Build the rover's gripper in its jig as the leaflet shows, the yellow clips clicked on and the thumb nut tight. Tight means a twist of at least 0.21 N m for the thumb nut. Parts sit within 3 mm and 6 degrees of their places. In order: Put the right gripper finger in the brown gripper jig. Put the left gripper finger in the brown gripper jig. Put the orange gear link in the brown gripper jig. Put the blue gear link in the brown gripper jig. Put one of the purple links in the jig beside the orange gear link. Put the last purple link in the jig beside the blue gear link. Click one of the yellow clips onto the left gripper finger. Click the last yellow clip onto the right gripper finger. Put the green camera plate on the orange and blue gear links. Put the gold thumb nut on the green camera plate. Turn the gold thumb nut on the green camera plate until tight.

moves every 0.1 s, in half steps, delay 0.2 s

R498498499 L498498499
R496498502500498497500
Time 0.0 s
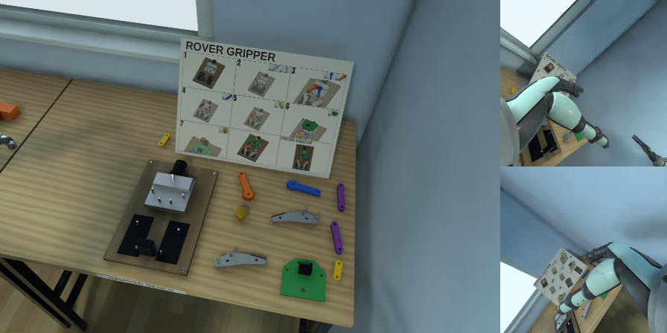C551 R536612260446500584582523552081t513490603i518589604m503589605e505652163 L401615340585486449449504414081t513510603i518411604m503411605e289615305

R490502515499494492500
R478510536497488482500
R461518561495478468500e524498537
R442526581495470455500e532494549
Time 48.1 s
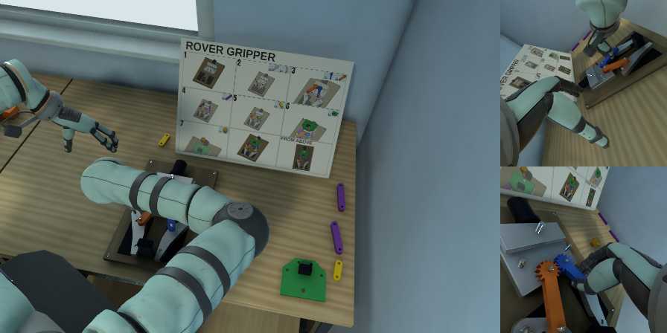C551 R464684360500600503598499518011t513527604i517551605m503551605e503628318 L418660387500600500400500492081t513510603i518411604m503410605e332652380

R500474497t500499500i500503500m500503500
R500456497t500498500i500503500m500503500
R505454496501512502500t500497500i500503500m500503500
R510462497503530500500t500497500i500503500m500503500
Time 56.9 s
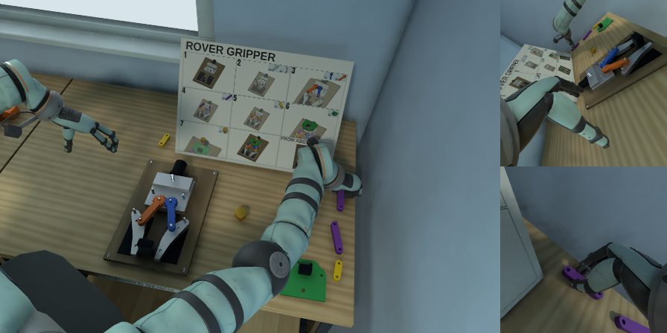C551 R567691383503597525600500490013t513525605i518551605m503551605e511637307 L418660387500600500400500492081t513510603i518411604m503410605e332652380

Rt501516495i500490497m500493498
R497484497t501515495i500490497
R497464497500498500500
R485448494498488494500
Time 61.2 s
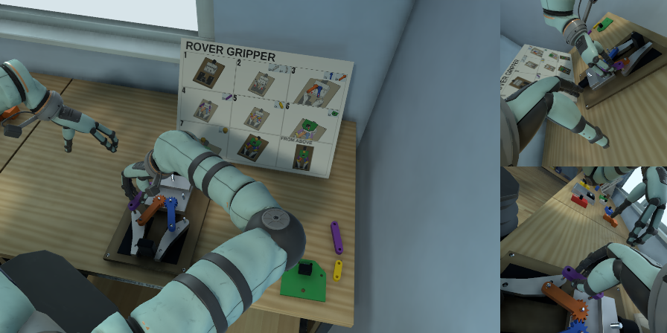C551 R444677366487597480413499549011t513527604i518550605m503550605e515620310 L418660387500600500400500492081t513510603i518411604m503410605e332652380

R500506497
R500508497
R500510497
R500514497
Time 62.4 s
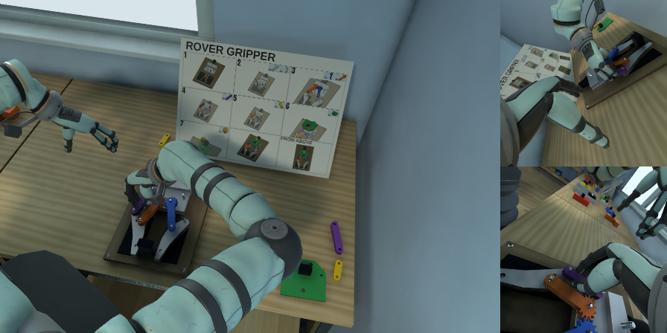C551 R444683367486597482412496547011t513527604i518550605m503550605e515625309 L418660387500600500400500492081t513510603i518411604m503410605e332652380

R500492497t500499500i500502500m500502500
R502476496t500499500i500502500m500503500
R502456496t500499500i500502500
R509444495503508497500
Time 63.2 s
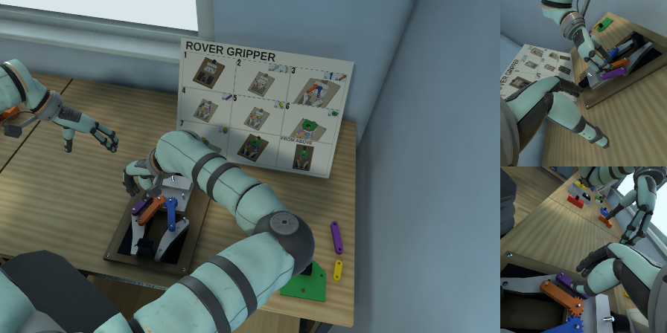C551 R447673366487598485415497553017t513524604i518554605m503554605e519616307 L418660387500600500400500492081t513510603i518411604m503410605e332652380

R576496478546548490500e551534402
R581500479542552494500e539576394
R592502482534560500500
R599506484521568506500
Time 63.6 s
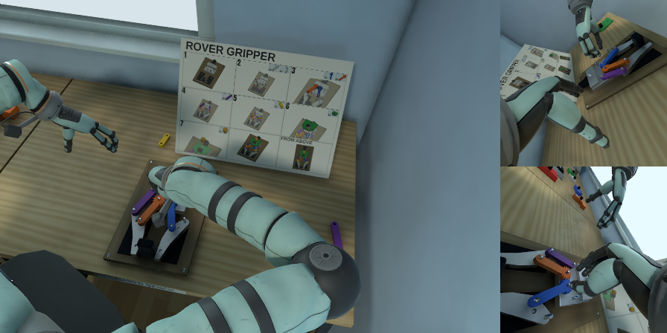C551 R463670363497599517436485576019t513524604i518555605m503555605e530612289 L418660387500600500400500492081t513510603i518411604m503410605e332652380

R602508485509572508500
R603510486505572512500
R602510487506572513500
R601510486505572512500e493532467
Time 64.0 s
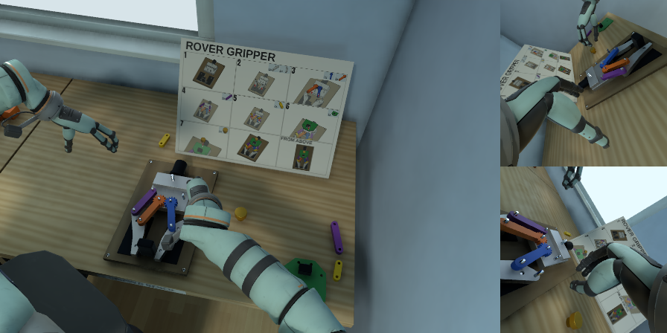C551 R484671360506595532480470593019t513524604i518555605m503555605e534628268 L418660387500600500400500492081t513510603i518411604m503410605e332652380

R602510485506572510500e492528478
R602510485507572512500
R602510485507572512500
R605510485506572510500
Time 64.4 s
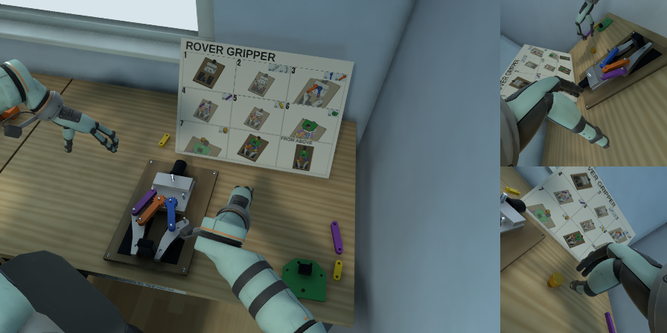C551 R507673357513594531533467588019t513524604i518555605m503555605e533634259 L418660387500600500400500492081t513510603i518411604m503410605e332652380

R606510486505572512500e488526513
R608510485502570512500e488520520
R602508485502564512500e489520525
R589508485505554509500e491516523
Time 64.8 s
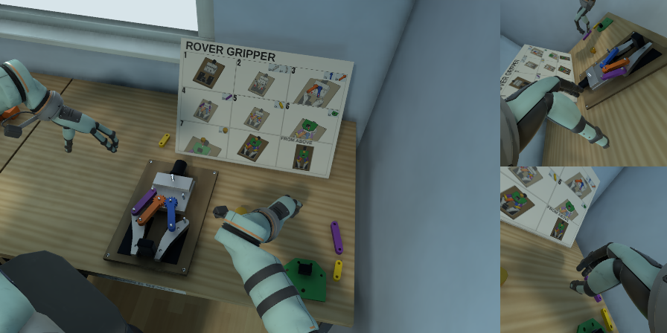C551 R530676354519594528577468556019t513523604i518555605m503555605e530640258 L418660387500600500400500492081t513510603i518411604m503410605e332652380

R576508488507544505500e493512519
R559506489507534502500
R543504490506524500500
R523502493503512500500
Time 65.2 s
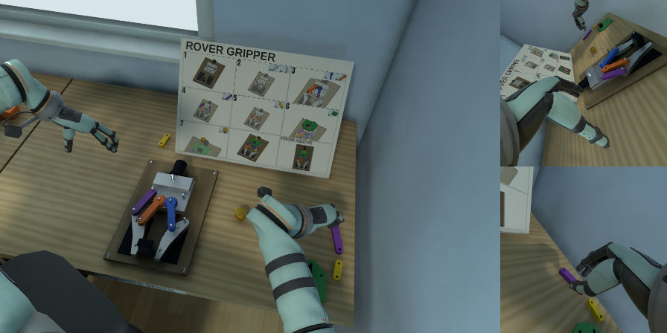C551 R550677351522595523594473519019t513523604i518555605m503555605e529643262 L418660387500600500400500492081t513510603i518411604m503410605e332652380

hold
hold
hold
hold
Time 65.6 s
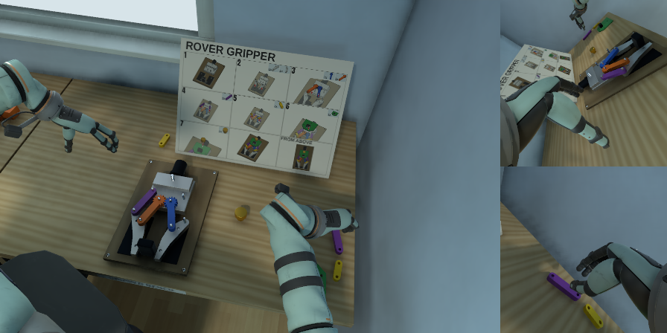C551 R556678350524594524596473508019t513523604i518555605m503555605e528644263 L418660387500600500400500492081t513510603i518411604m503410605e332652380

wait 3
R505510509492504512500t500495500i500505500m500505500
R511522517482506523500
R515526518476508528500
R515528518476508528500
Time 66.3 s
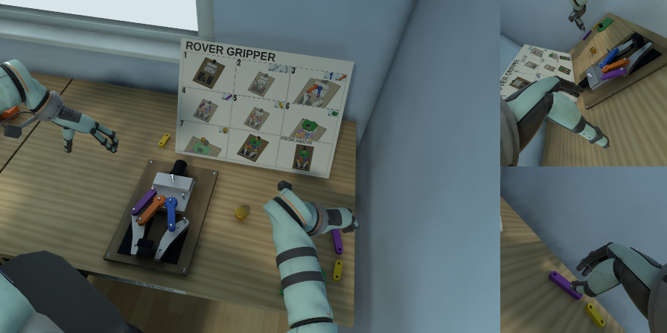C551 R557681352519596519598480507023t513521604i518557605m503557605e528644265 L418660387500600500400500492081t513510603i518411604m503410605e332652380

R510526512481506521500
R504524505489504512500
R500522500495502507500
R499518498
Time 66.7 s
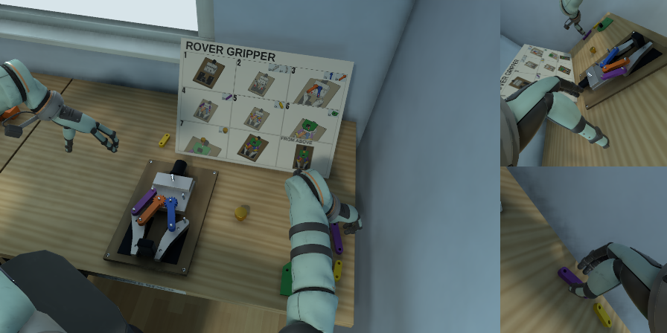C551 R560688355501600503600499504028t513519604i518560605m503560606e526643277 L418660387500600500400500492081t513510603i518411604m503410605e332652380

R500510497
hold
hold
R499496498
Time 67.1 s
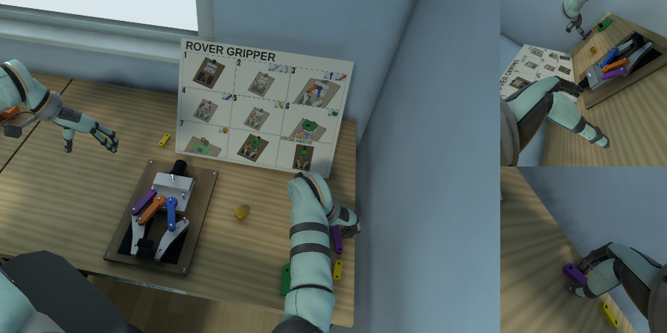C551 R560691355499600501600501503028t513519604i518560605m503560606e525644279 L418660387500600500400500492081t513510603i518411604m503410605e332652380

Rt500503500i500497500m500497500
Rt500509500i500494500m500494500
Rt500505500
Rt500505500i500494500m500494500
Rt500504500i500494500m500494500
Rt500504500
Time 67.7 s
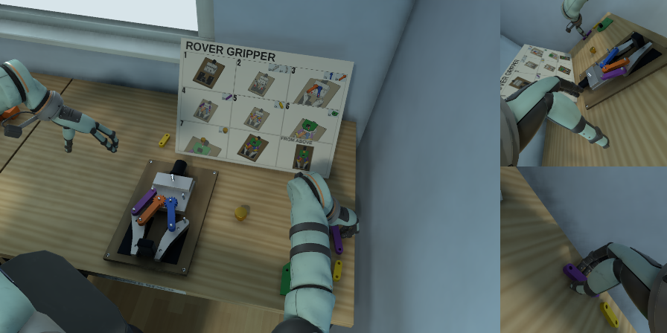C551 R560691355499600501600501503018t513524605i518555606m503555606e525644279 L418660387500600500400500492081t513510603i518411604m503410605e332652380

Rt500503499i499498499m500499499
Rt501509497i499495498m501498498
Rt501515494i499491496m501496497
Rt501515495
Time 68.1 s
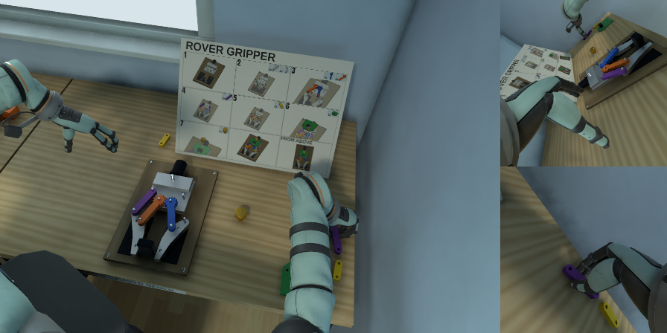C551 R560691355499600501600501503013t513525605i518551606m503551606e525644279 L418660387500600500400500492081t513510603i518411604m503410605e332652380

R499494498500498500500t501515495i500489496m500494498
R497478497502494499500
R493462498502488499500e514484488
R473458499505470493500e518484469
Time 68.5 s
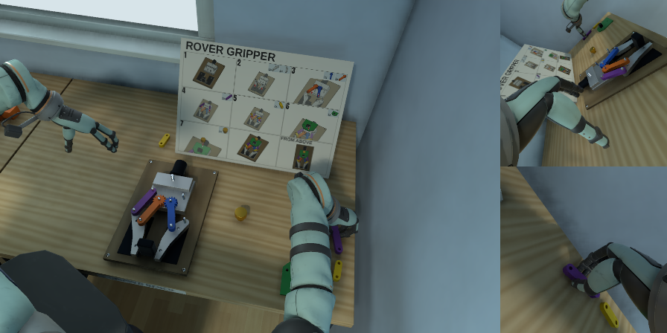C551 R560691355499600501600501504011t513527604i518551605m504551605e525644279 L418660387500600500400500492081t513510603i518411604m503410605e332652380

R453458500510452487500
R439462499513440478500
R431470498516434473500
R426478499517432470500
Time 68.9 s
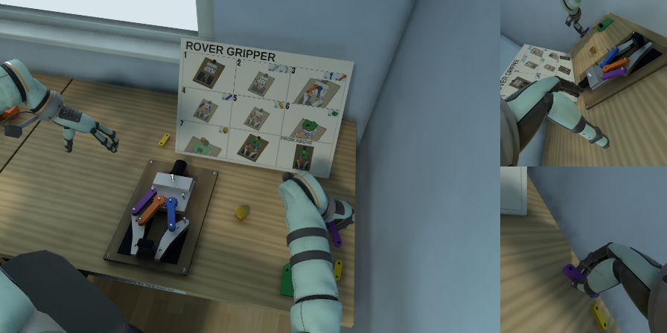C551 R554683355504600506596494526011t513527604i519550605m504551605e528642271 L418660387500600500400500492081t513510603i518411604m503410605e332652380

R426484499512430471500
R428488501505428475500e514470454
R429488502500426479500e517458470
R429488502495426481500
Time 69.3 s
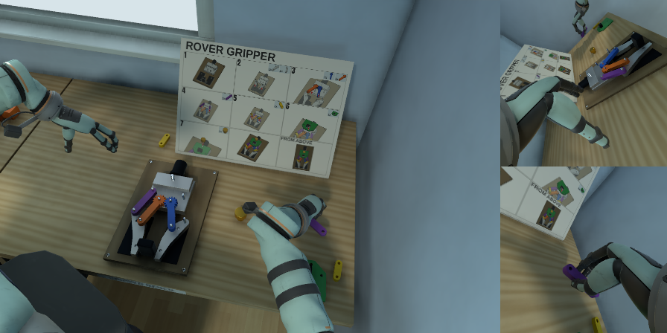C551 R539678356519596522568470567011t513527604i519550605m504551605e530640257 L418660387500600500400500492081t513510603i518411604m503410605e332652380

R429488502489426483500
R432488503487426485500
R432488503489426483500
R432486503489424483500
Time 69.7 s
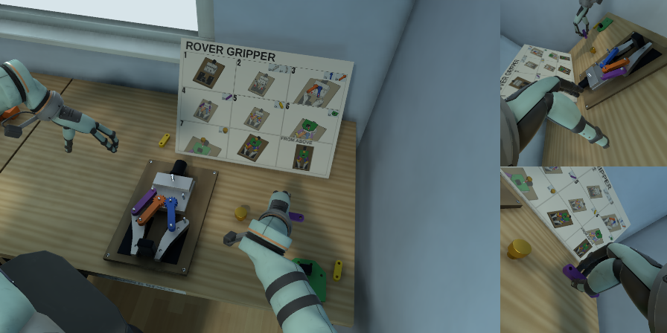C551 R523676357519594529517467593011t513527604i519550605m504551605e534630253 L418660387500600500400500492081t513510603i518411604m503410605e332652380

R430486504489424483500
R430488504490426485500e504402567
R430488504490428485500e495392580
R441488505487436488500e488422576
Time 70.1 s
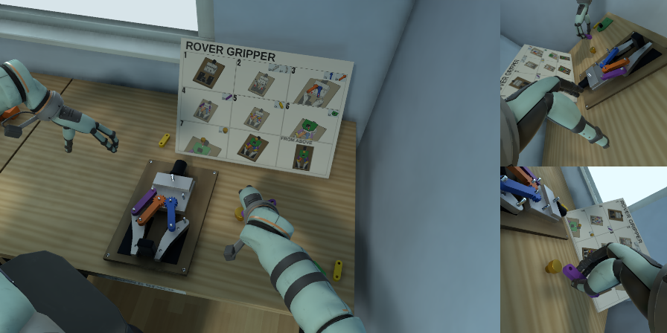C551 R508674358515594531460478589011t513527604i519550605m504551605e537615259 L418660387500600500400500492081t513510603i518411604m503410605e332652380

R448488507484444490500e490480556
R441490505481442493500t503515495e488518554
R436492504473436496500
R430492507469432497500
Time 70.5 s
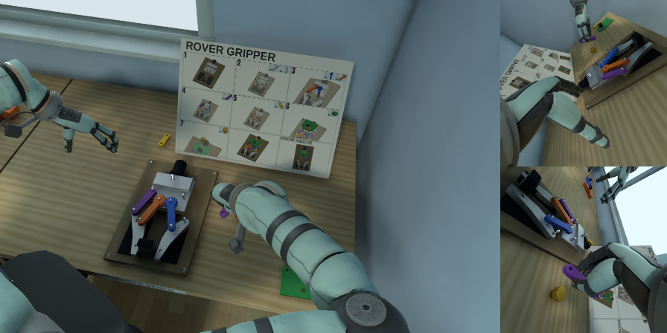C551 R495673360510595528421491560011t513527604i519550605m504551605e536601274 L418660387500600500400500492081t513510603i518411604m503410605e332652380

R423496508469432500500
R427502507473438499500
R440510506480448498500
R457516502489462499500
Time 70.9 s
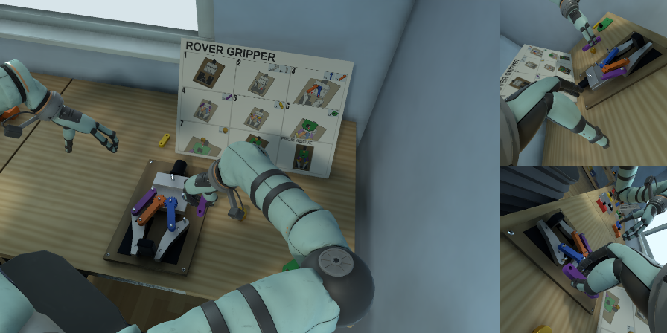C551 R480672360502599510401501515011t514527604i519550605m504551605e529606292 L418660387500600500400500492081t513510603i518411604m503410605e332652380

R479522500494478500500e474514535
R495520497499492498500
R502510496502498499500
hold
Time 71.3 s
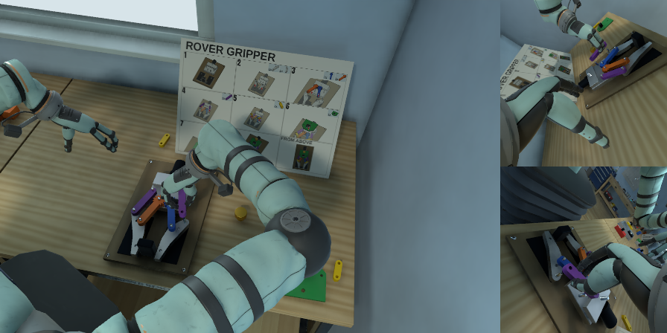C551 R470676361501600500401501484011t514527604i519550605m504551605e521610305 L418660387500600500400500492081t513510603i518411604m503410605e332652380

hold
R500498500500500503500
R501500502500500506500
R503502500
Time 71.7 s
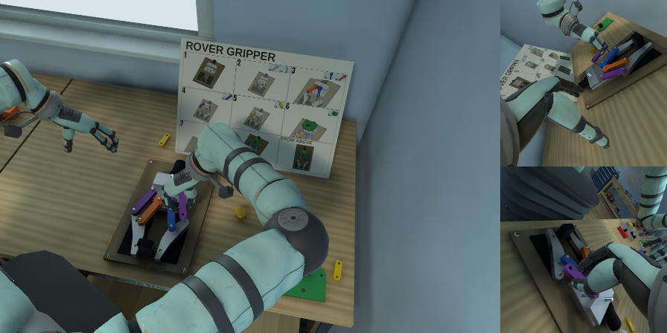C551 R470678361502600501401502483011t514527604i519550605m504551605e521611305 L418660387500600500400500492081t513510603i518411604m503410605e332652380

R502504499
R500506497
R499508496
R500510497t501516495i498491497
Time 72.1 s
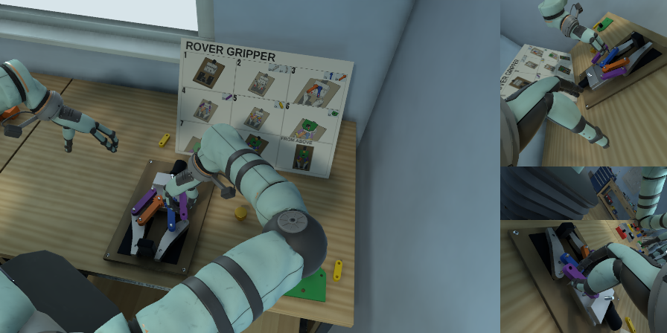C551 R470679362499600500401499483011t514527604i519550605m504551605e521613305 L418660387500600500400500492081t513510603i518411604m503410605e332652380

R499514498
R499516498
R500514497
hold
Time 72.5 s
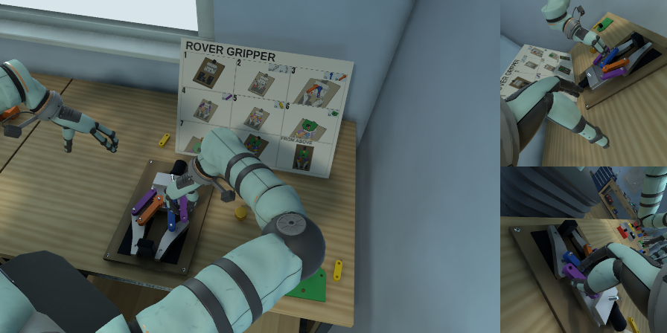C551 R470682362499600500401499483011t514527604i517550605m504551605e520615305 L418660387500600500400500492081t513510603i518411604m503410605e332652380

R499502498
hold
hold
R499504498t500508498i500495499m500498500
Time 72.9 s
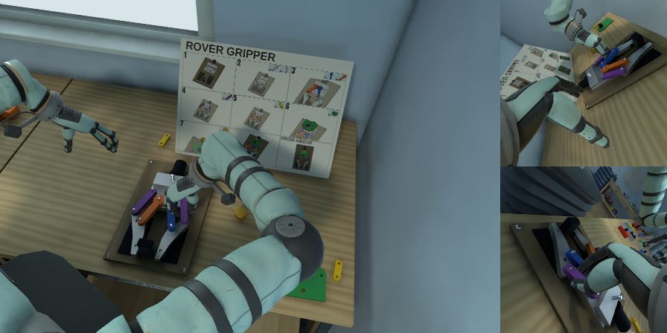C551 R470683362499600501401499483011t513527604i517550605m503550605e520616305 L418660387500600500400500492081t513510603i518411604m503410605e332652380

Rt500500499i500499500m500500499
Rt500499500i500501500m500501500
R500498500t500499500i500502500m500503500
R502478499t500499500i500503500m500504501
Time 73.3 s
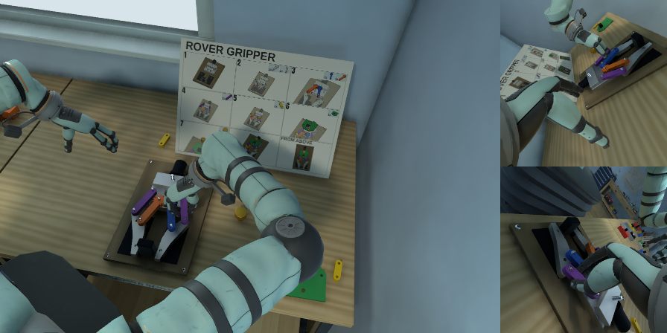C551 R470683362499600501401499483013t513525604i517550605m503550604e520616305 L418660387500600500400500492081t513510603i518411604m503410605e332652380

R503458497500504500500
R515456490504520499500
R530466483509538498500i500501500m500502500e538464449
R550476476516554497500i500501500
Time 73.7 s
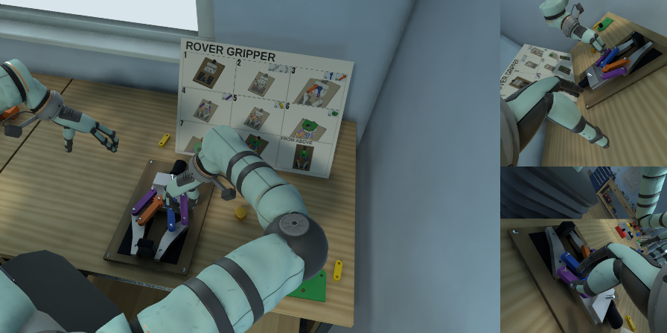C551 R471678362499600501401499487017t513524604i517553605m504553605e521614304 L418660388500600500400500492081t513510603i518411604m503410605e332652380

R565486471524566498500
R568494469528570500500
R565496471529570504500
R559498474526568507500t499500500
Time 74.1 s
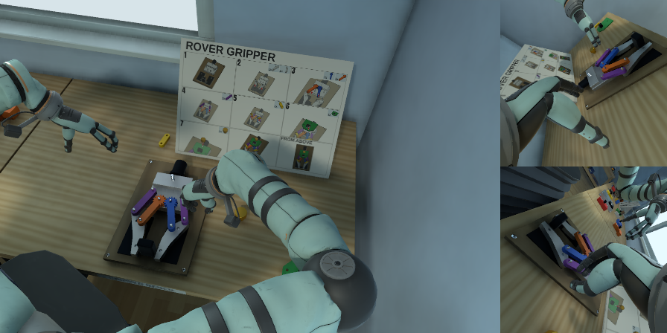C551 R483674357505599515405500531018t513524604i517554605m504555605e532606287 L418660387500600500400500492081t513510603i518411604m503410605e332652380

R550500476521564509500e515506419
R547500478516564513500e512568409
R557502478513572515500
R564502477511576517500
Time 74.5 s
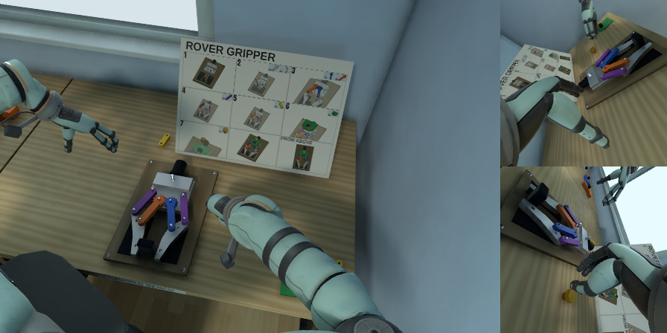C551 R496674352511596528432487572018t513524604i517554605m504555605e537602267 L418660387500600500400500492081t513510603i518411604m503410605e332652380

R563502478512576514500
R561502480512576514500
R561502480510578515500
R561504480512578514500
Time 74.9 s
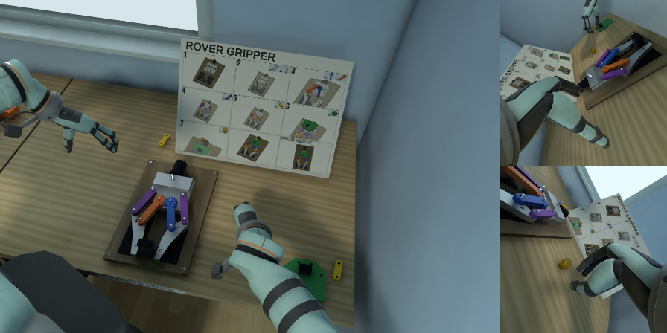C551 R509675347515595528483475595019t512524604i517554605m504555605e536619249 L418660387500600500400500492081t513510603i518411604m503410605e332652380

R560504478512576514500
R562504477512576514500e485548497
R563504478512578514500e485548507
R563502478510578512500
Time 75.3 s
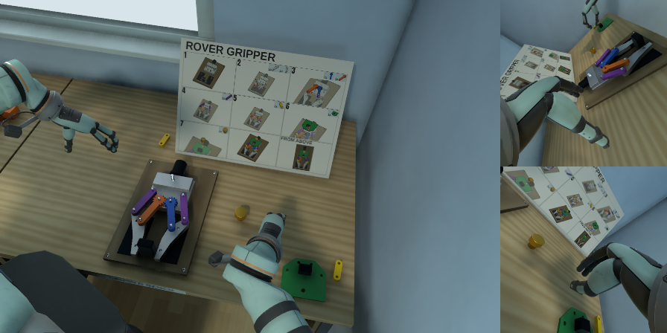C551 R522676342518595526541469586019t512524604i517554605m504555605e533630242 L418660387500600500400500492081t513510603i518411604m503410605e332652380

R563504476507578512500
R566506476507576512500
R569504476507576512500e480550535
R567504475510574512500e478546536
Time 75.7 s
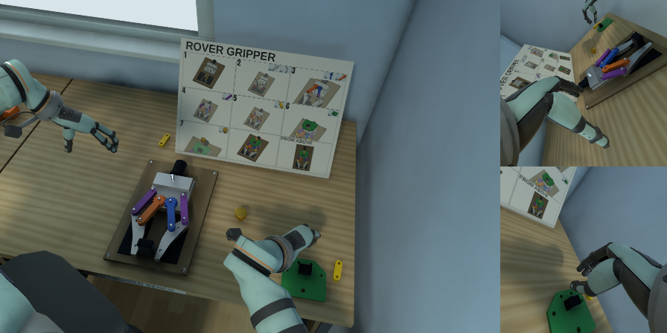C551 R537677337522595523584470546019t512524604i517554605m504555605e529640244 L418660387500600500400500492081t513510603i518411604m503410605e332652380

R565504474512570511500e477544535
R556506476511558507500e480534530
R541504481508542504500
R524502488504524502500
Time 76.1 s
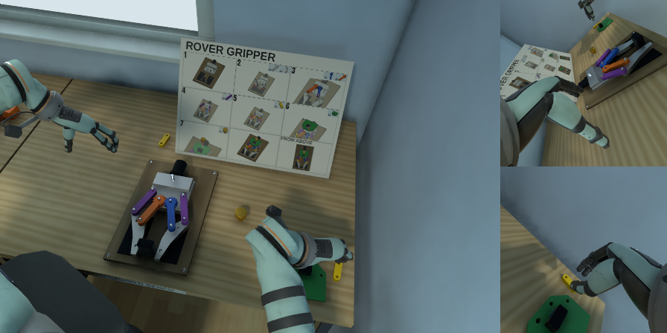C551 R552678332524595520597477494019t512524604i517554605m504555605e525650250 L418660387500600500400500492081t513510603i518411604m503410605e332652380

hold
hold
R504510502492504512500t500499500i501502500m500501500
R508522506485508523500t500495500i501505500m500505500
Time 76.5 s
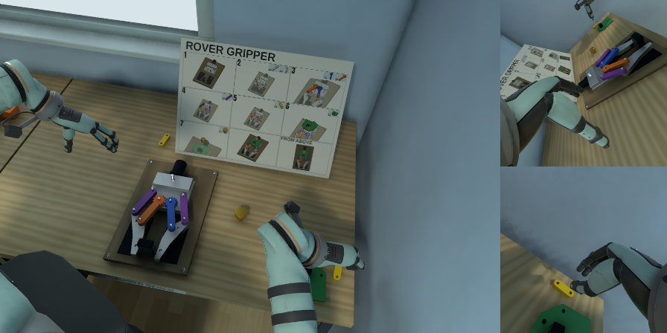C551 R556679330525595519595479479019t512524604i517554605m504555605e523653252 L418660387500600500400500492081t513510603i518411604m503410605e332652380

R508528509482510528500
R508530509480510530500
R504528505485508523500
R501524502492504512500
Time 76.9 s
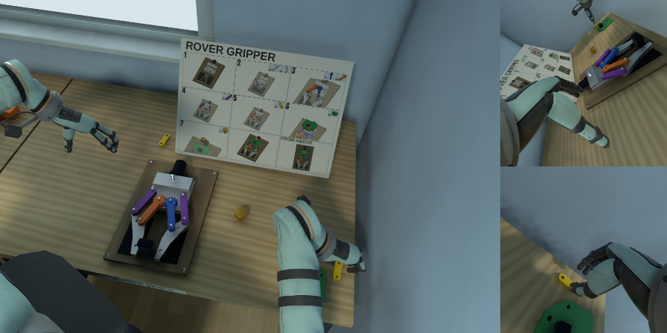C551 R558684332509599507596493474027t512520604i518559605m503559605e522654259 L418660387500600500400500492081t513510603i518411604m503410605e332652380

R500520500497502505500
R500516497
R500510497
R499502498
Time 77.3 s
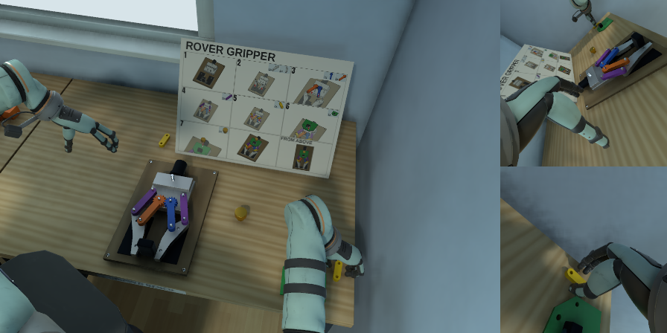C551 R558690332500600501596500471028t512519604i518559605m503560605e521655265 L418660387500600500400500492081t513510603i518411604m503410605e332652380

hold
hold
Rt500506500i500494500m500495500
Rt500511500i500490500m500490500
Rt501504499i499498499m500499500
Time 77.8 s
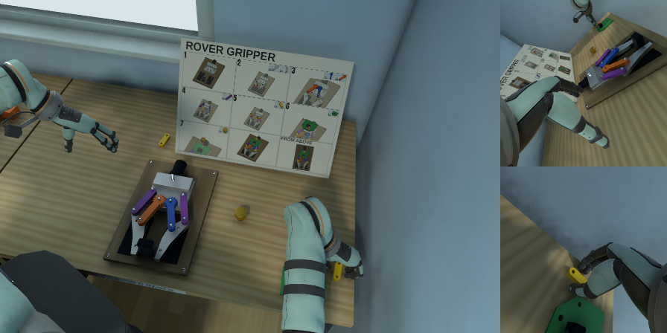C551 R558692332500600501596500472028t512519604i518559605m503560605e521655265 L418660387500600500400500492081t513510603i518411604m503410605e332652380

Rt501508498i499495498m500498499
Rt500502500i500496500m500497500
Rt500501501i500497501m500496501
Rt500495501i500503501m500496501
